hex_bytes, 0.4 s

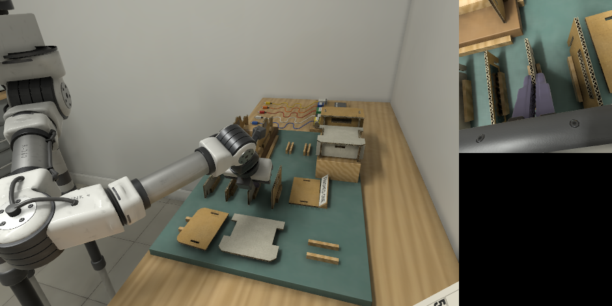R 38 432 637, 19 79 58, 95 1 -32, 4. Base. Camera 481, -3 47 88, 100 7 0

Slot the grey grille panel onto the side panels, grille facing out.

84E7FF799800800800FFA800800800
